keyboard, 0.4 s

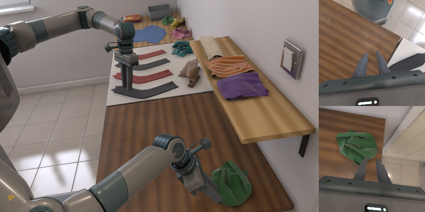R 100 709 520, 50 87 5, 9 0 -100, 29. L -219 597 1061, -13 98 -12, -65 0 76, 30. Base. Camera 1528, -6 56 82, 99 11 0

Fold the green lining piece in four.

R> d30 f17 w4
